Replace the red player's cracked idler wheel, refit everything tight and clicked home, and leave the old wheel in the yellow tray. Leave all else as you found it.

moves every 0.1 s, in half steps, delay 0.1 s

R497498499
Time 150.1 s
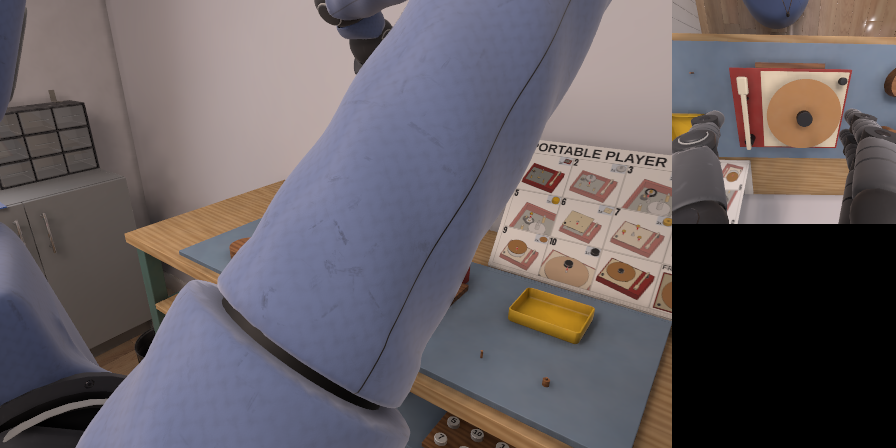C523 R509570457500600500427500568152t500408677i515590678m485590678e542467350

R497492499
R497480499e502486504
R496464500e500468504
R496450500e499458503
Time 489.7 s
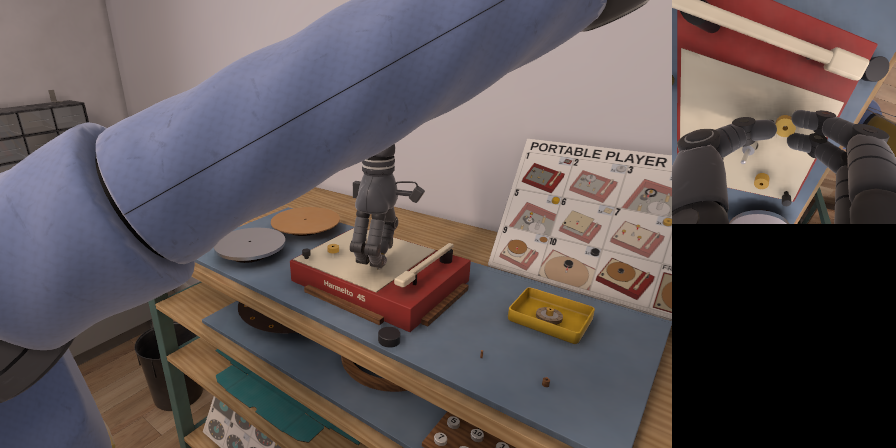C523 R512604457500600500456500410014t500480658i515518661m485515660e544485358

R499504502
R497504501
R497502501
R497502501
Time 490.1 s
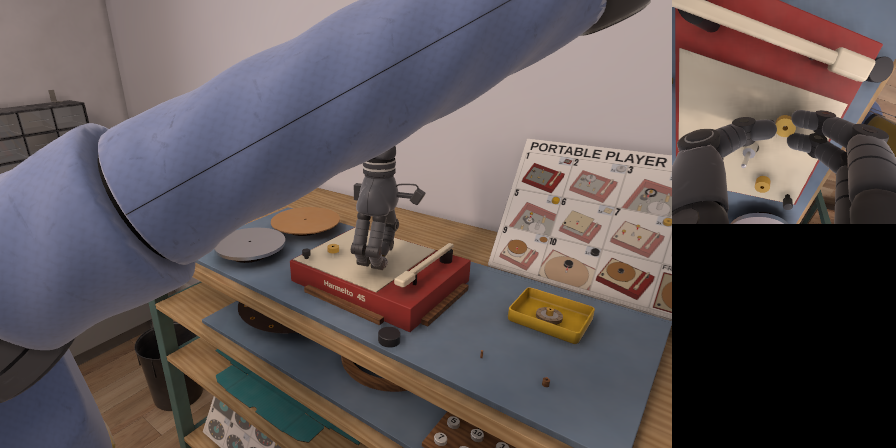C523 R512606457500600499456500410014t500480658i515518661m485515660e544486359

hold
hold
R496498499
hold
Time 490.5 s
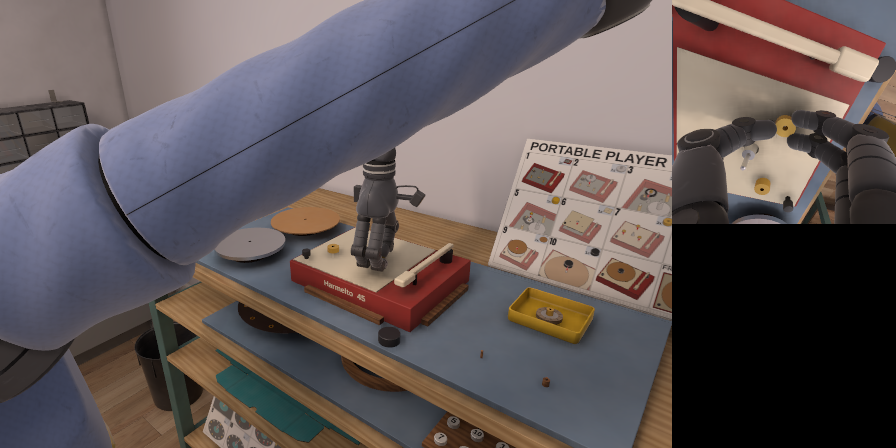C523 R512606457500600499456500410014t500480658i515518661m485515660e545486359

R498498499
hold
R500498500
hold
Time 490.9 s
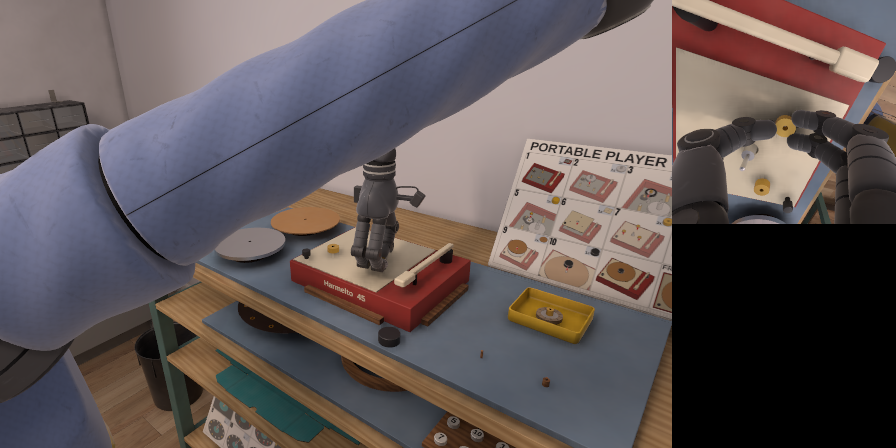C523 R512607457500600500456500410014t500480658i515518661m485515660e545486359

R497502501
R496504499
hold
hold
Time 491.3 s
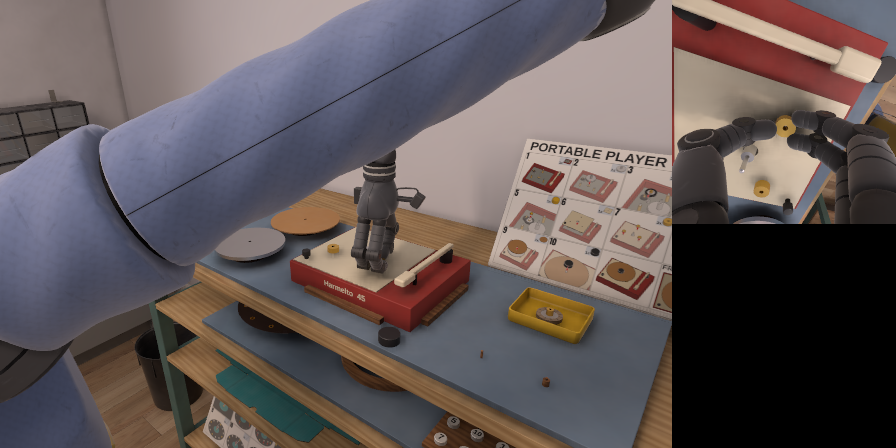C523 R512608457500600499456500410014t500480658i515518661m485515660e545487359

hold
Rt500503499
Rt500501500i500498499m500499500
Rt500499500i500501500m500501500
R497498501t500498500i500502500m500502500
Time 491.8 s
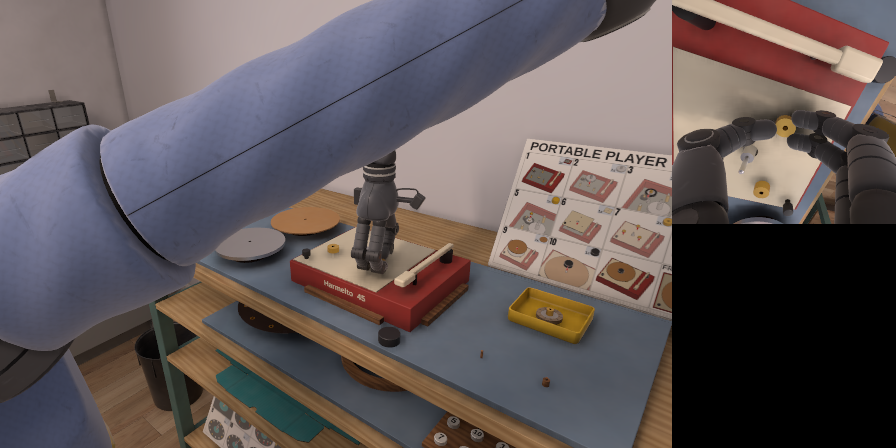C523 R512608457500600500456500410015t500479659i515518661m485515660e545487359

Rt500497500i500503500m500504500
Rt500496500i500504500m500504500
Rt500496500i500506500m500509500
Rm500507500
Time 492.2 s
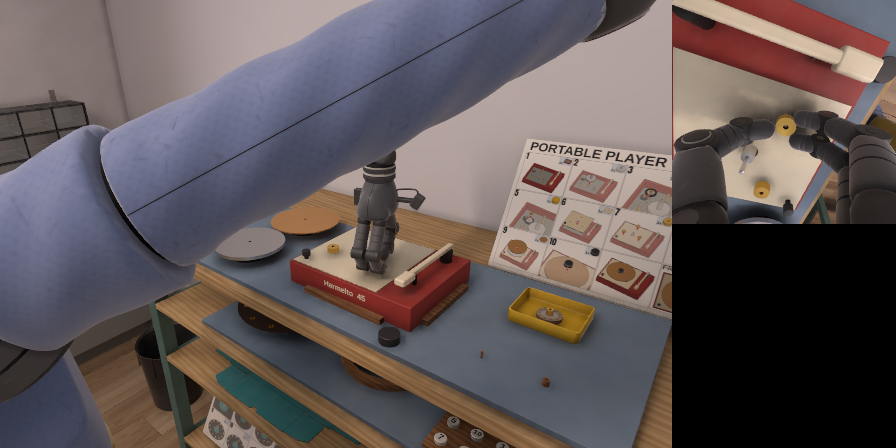C523 R512608457500600500456500410021t500476659i515521661m485518660e545487359

Ri500502499
hold
hold
R497492501
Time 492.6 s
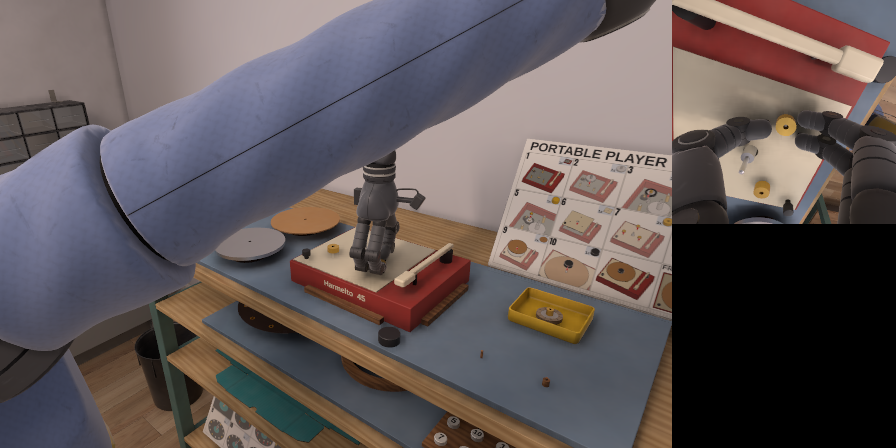C523 R512608457500600500456500410029t500474659i515525660m485525660e545487359

R497488501
R496480499
R496474499
R503466507500492500500
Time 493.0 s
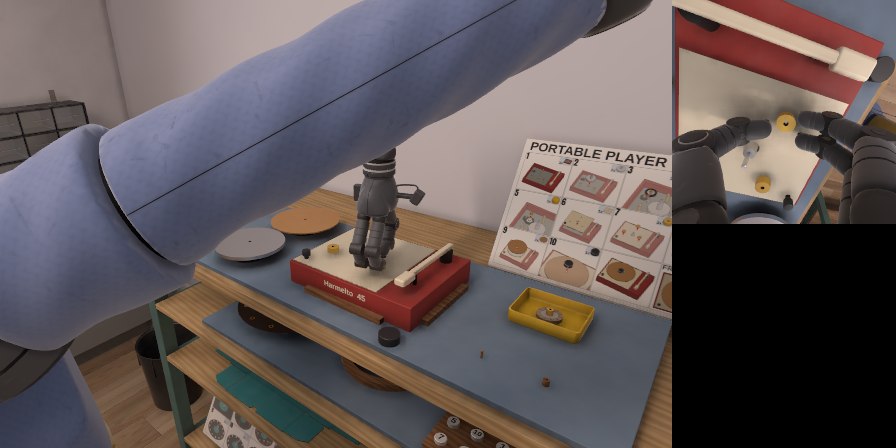C523 R512605458500600500456500410029t500474659i515525660m485525660e545486359

R512462518500484500500
R529470539500464500500e484480523
R545482562500442500500e480484544
R556492579500428500500e477490559
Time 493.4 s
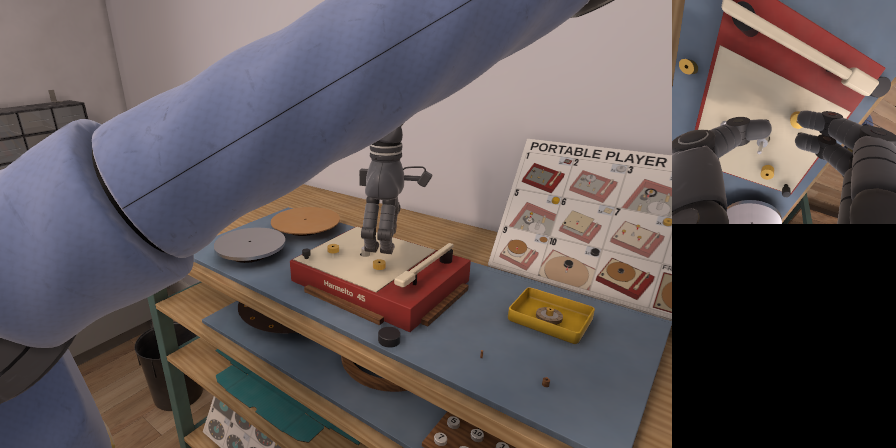C523 R517599464500600500475500403029t500474659i515525660m485525660e542482360

R561498582500424500500e475494565
R562500583503424499500e472494570
R562504583503424499500
R561516582504424498500e477520576
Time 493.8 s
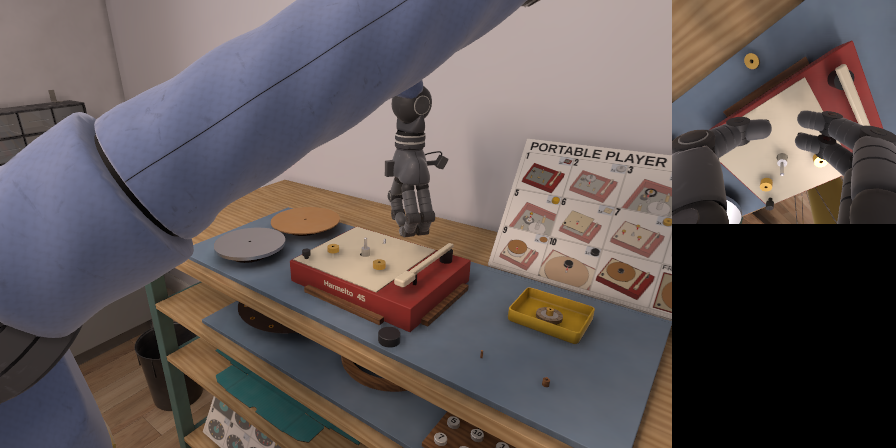C523 R531599481499600499531499405029t500474659i515525660m485525660e536479374

R557534577504428498500e490544573
R545554559503442499500e497554565
R530566542501460498500e505562549
R514560522502478497500e517566528
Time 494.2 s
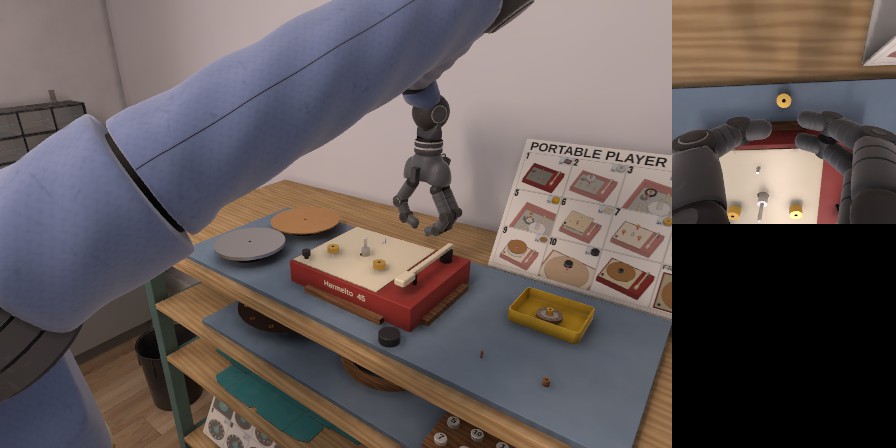C523 R542608496499600499571500430029t500474659i515525660m485525660e532485390

R504548508e518554512
R500526500
R496510499
hold
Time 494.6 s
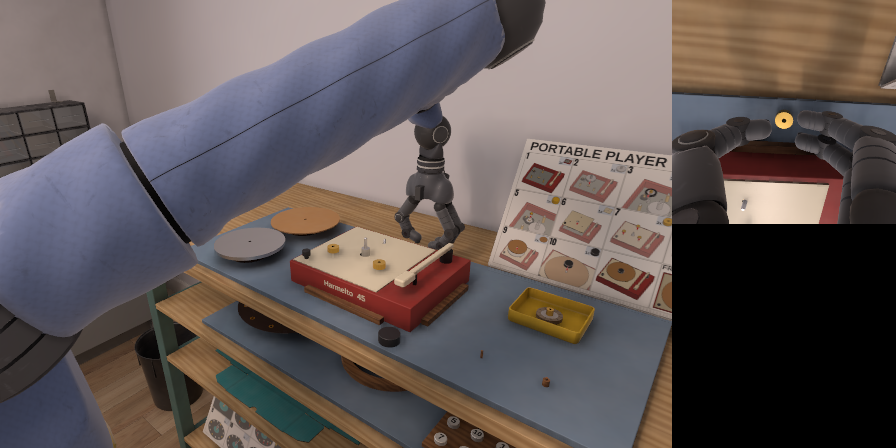C523 R544617498500600499575500434029t500474659i515525660m485525660e535495393

hold
R497506501
R496516499
R496518499
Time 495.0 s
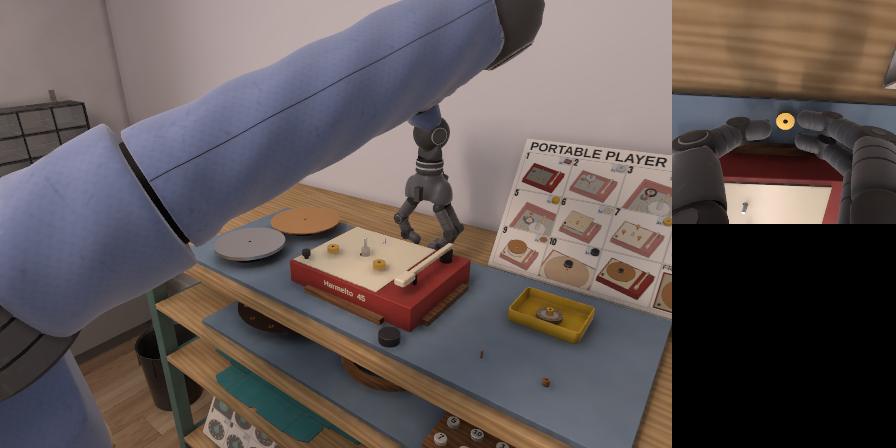C523 R543618498500600500575500434029t500474659i515525660m485525660e535495394

R497514501
R497512501
R496510499
hold
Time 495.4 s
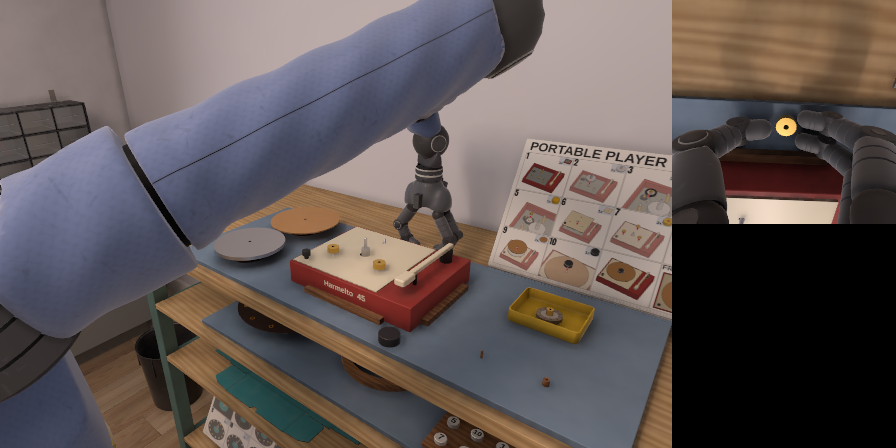C523 R543622499500600500575500434029t500474659i515525660m485525660e535498394

hold
R498496499
hold
Rt500506500i500496500m500495500
Rt500507500i500495500
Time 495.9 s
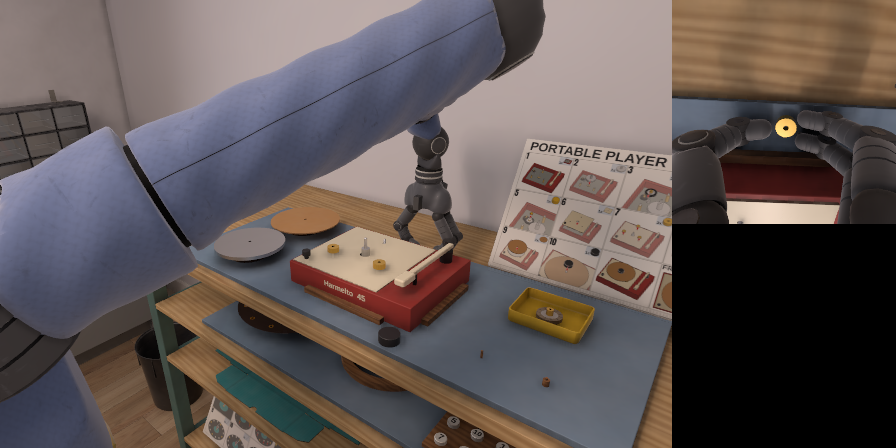C523 R543622498500600500575500434029t500474659i515525660m485525660e536498394

Ri500495500m500495500
Ri500495500m500495500
Rt500502500i500495500m500495500
Rt500497500i500501500m500495500
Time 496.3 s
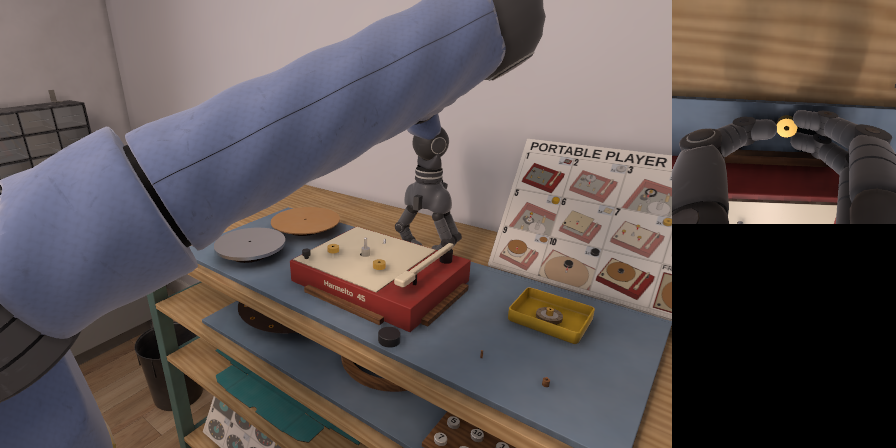C523 R543622498500600500575500434017t500480659i515520660m485519660e536498394

Ri500501500m500494500
Rt500500499i500499499m500499499
Rt500503499i500497499m500499499
Rt500504499i500496499
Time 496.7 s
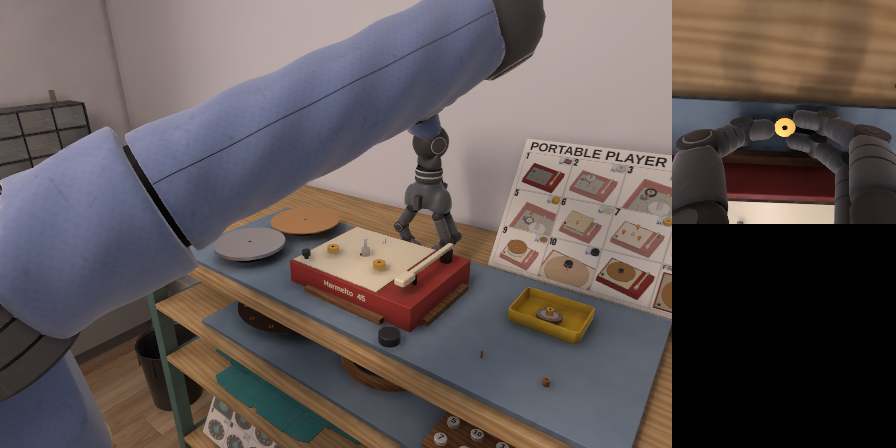C523 R543622498500600500575500434017t500478659i515519660m485515660e536498394

Rt500503499m500499499
Rm500498499
Rt500503499i500497499
hold
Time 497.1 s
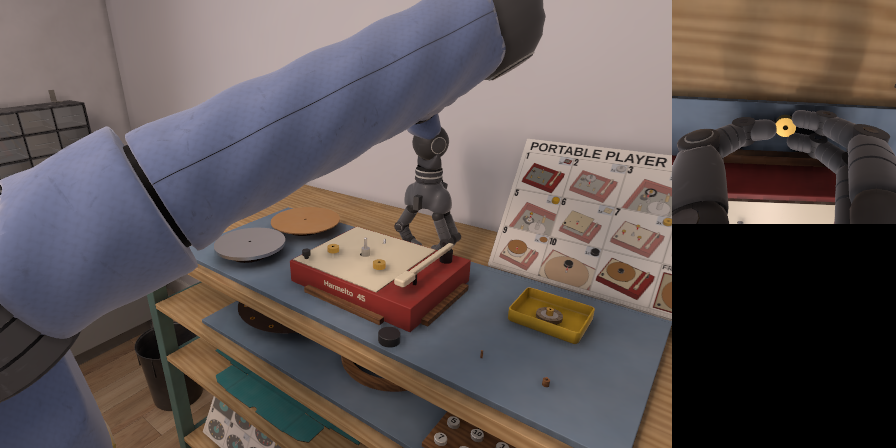C523 R543622498500600500575500434014t500480659i515519660m485514660e536498394

Rt500504498i500496498m500498499
hold
R497492501i500495498
R497486501
R496468499
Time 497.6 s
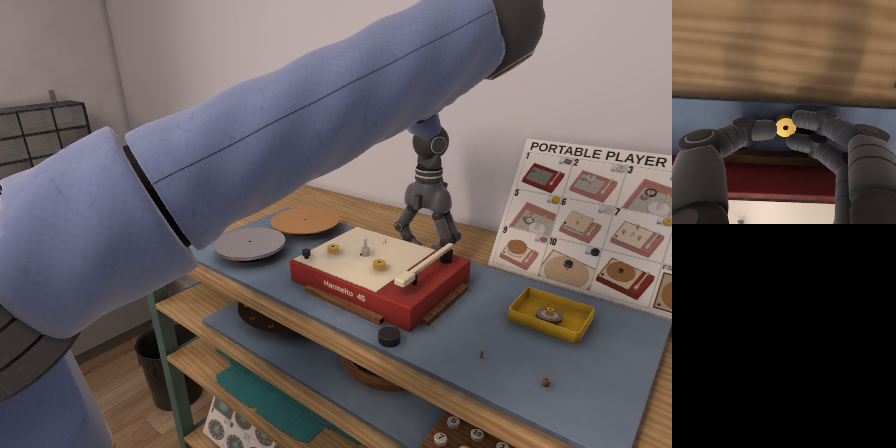C523 R543622499500600500575500434014t500480658i515518660m485514660e536498394

R494450498
R486424495
R473410489
R446416476m500497499
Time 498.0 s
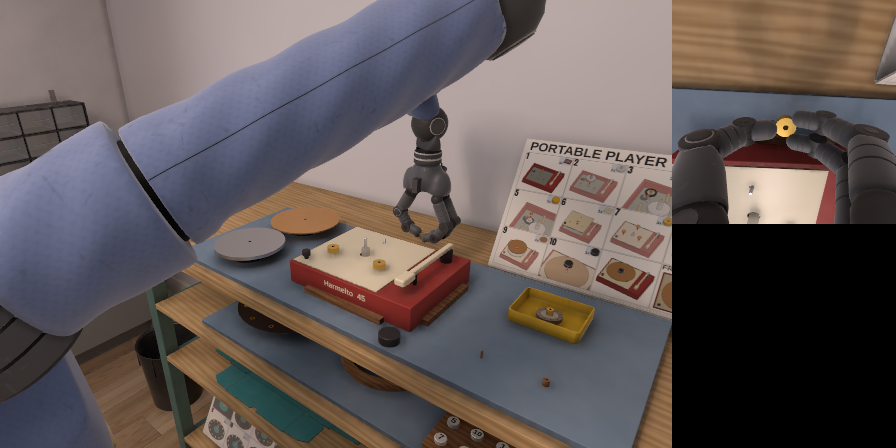C523 R541610498500600500575500434014t500480658i515518660m485514660e534492392

R420438465t500504498i500494497
R407468459e501476469
R408496462e505490479
R432520471
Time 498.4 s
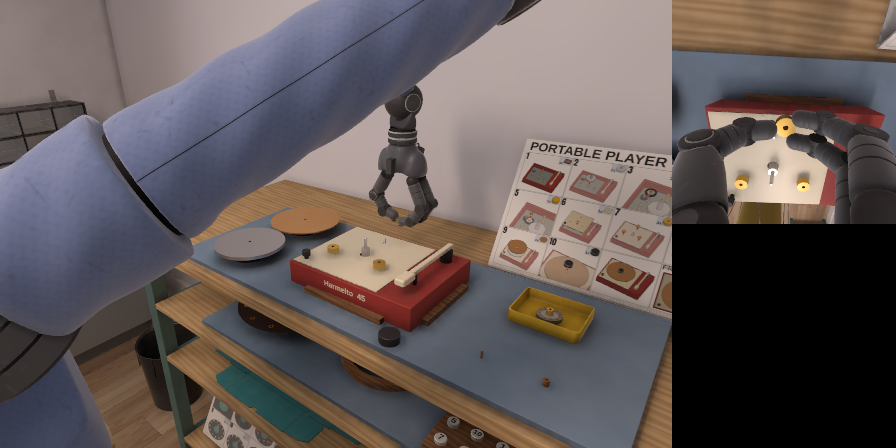C523 R525599490501600500575500434013t500480658i515518660m485514660e534483384

R460530485
R480522494
R494506498
hold
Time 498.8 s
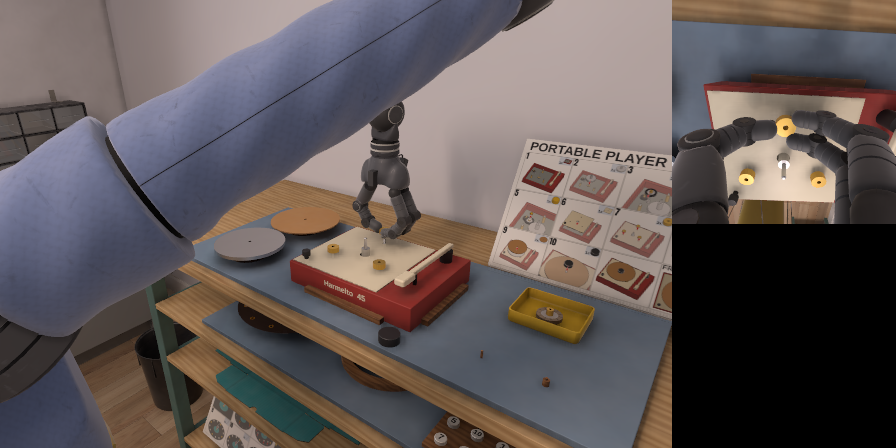C523 R518604487500600500575500434013t500480658i515518660m485514660e535485383

hold
hold
R497500498
R495502497
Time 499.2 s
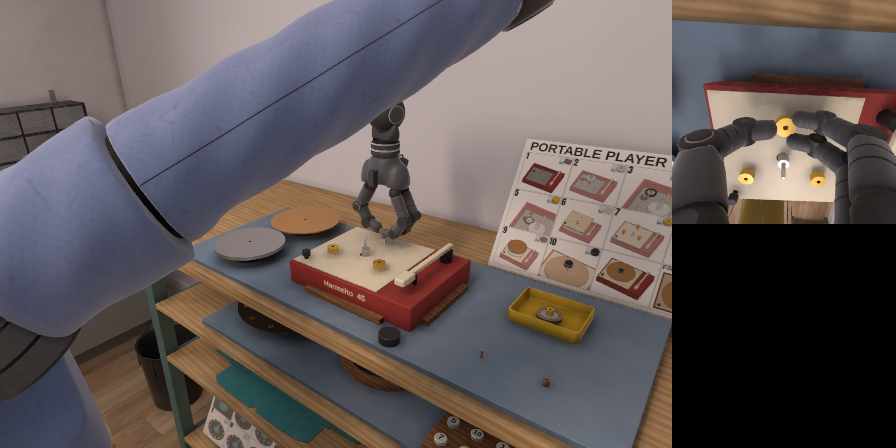C523 R518604487500600500575500434013t500480658i515518660m485514660e535485383

R495504497
R495504497
R495504497
R497504498
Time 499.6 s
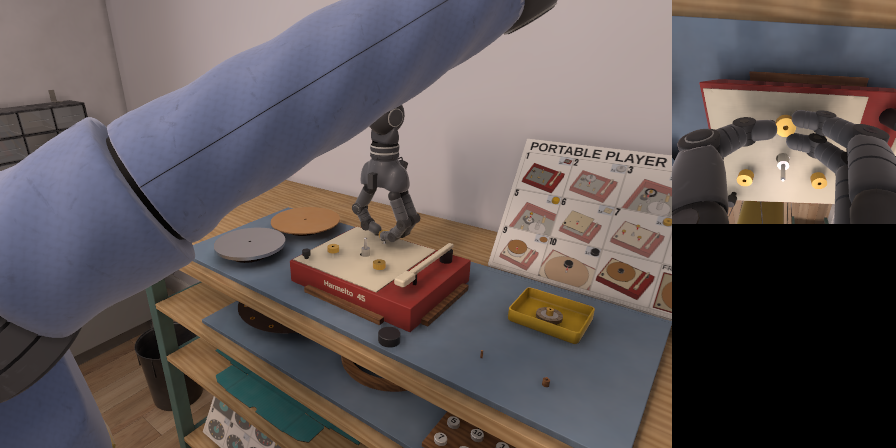C523 R517606486500600500575500434013t500480658i515518660m485514660e536485383

R498502499
R497500501
R497500501
hold
